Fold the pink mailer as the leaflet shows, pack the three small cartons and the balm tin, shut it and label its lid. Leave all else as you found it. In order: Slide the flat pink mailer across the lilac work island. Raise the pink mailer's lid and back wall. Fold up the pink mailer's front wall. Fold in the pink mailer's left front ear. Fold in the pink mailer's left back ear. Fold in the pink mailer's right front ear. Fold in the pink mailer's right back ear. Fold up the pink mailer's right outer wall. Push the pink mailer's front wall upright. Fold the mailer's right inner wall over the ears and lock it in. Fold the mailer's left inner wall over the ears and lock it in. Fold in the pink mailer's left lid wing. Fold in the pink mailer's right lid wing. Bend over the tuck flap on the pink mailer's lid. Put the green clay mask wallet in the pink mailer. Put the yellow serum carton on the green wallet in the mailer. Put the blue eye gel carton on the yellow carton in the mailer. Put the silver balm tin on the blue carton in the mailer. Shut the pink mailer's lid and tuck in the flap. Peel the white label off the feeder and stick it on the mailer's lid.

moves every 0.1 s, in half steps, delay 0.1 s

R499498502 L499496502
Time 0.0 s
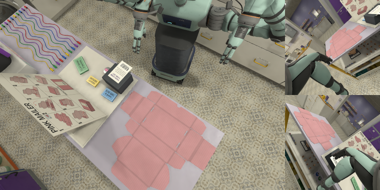C570 R487645368500600500462500408081t513490603i518589604m503590605e437618434 L576633341500600500539500592081t513510603i518411604m503410605e643636368

R500492504 L500492504
R502482505e503486504 L501482507e502484505
R501470507497500501500e506470510 L502470508497500501500e506468514
R502460508e507458513 L502458510e508456518
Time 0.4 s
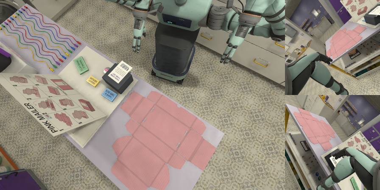C570 R487641368500600499462499408081t513490603i518589604m503590605e438614435 L576629342500600499539501592081t513510603i518411604m503410605e643632370

R502456508e509452514 L500454509e507448517
R500450504e510446515 L500450504e504442518
R499444502e513446514 L499444502e501442514
R499448502e511450513 L499446502e500446513
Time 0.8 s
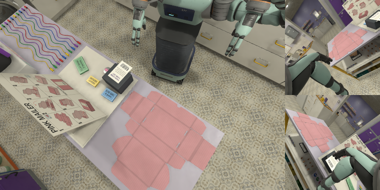C570 R487629370500600499462499408081t513490603i518589604m503590605e441602439 L577618343500600499539501592081t513510603i518411604m503410605e645619374

R499458502e508456511 L499458502e502454513
R499462502e509458509 L498460504e503456511
R499462502e509458509 L499460502e503456511
R499460502e509458509 L501460503e503456511
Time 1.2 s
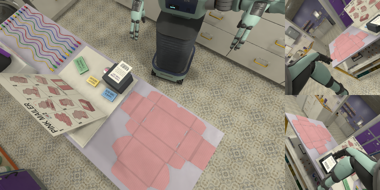C570 R487621369500600499462499408081t513490603i518589604m503590605e443591442 L577609343500600499539501592081t513510603i518411604m503410605e646608378

R499460502e509458509 L501460503e503456511
R499462502e507458508 L499460502e502456510
R499460502e510456507 L498458504e500454509
R499456502e510456507 L498456504e500452509
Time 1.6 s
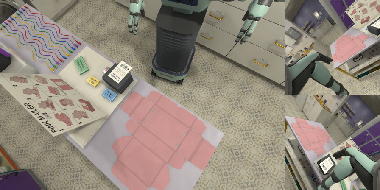C570 R487612369500600499462499408081t513490603i518589604m503590605e445581445 L577600343500600499539501592081t513510603i518411604m503410605e646597380

R499458502e510456507 L499456502e500452509
R499458502e510456507 L497458501e500452509
R499456502e510456507 L497456501e498454508
R499458502e511456506 L500456500e498456508
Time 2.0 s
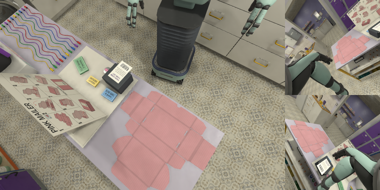C570 R487603369500600499462499408081t513490603i518589604m503590605e447571447 L577591342500600499539501592081t513510603i518411604m503410605e646586383

R497460501e511456506 L499458502e498456508
R497460501e511458506 L499460502e498456508
R499462502e510460503 L499462502e496458507
R499462502500500500500e510460503 L497462501e495458504
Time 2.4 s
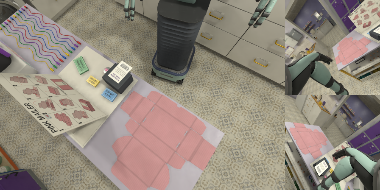C570 R487594369500600499462499408081t513490603i518589604m503590605e449561449 L577582342500600499539501592081t513510603i518411604m503410605e646576385

R498462499e510460503 L497460501500500500500e495456504
R498466499e508462502 L498466499e499458506
R499476502e506468501 L500476500500500500500e500468504
R499486502500500500500e504480500 L499484502e497482501
